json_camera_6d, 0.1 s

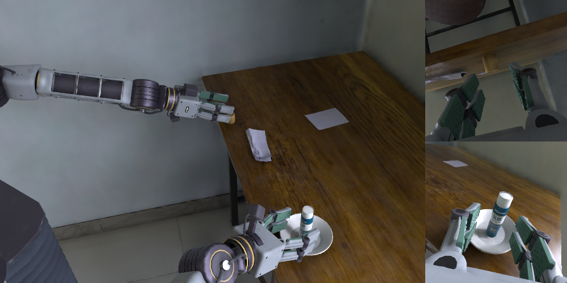R 164 178 804, 75 -12 66, 62 47 -63, 60. L 30 -97 1167, 92 12 36, -22 -60 77, 52. Camera 719, -6 -77 -63
{"right": {"position": [0.164, 0.178, 0.804], "rotation": [0.235, -0.876, -0.420, 0.623, 0.468, -0.627], "gripper": 0.060}, "left": {"position": [0.030, -0.097, 1.167], "rotation": [-0.311, 0.790, 0.529, -0.223, -0.602, 0.767], "gripper": 0.052}}

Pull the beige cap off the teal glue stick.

{"right": {"position": [0.140, 0.174, 0.776], "rotation": [0.236, -0.876, -0.420, 0.623, 0.468, -0.626], "gripper": 0.060}, "left": {"position": [0.004, -0.111, 1.148], "rotation": [-0.314, 0.789, 0.528, -0.220, -0.601, 0.768], "gripper": 0.052}}
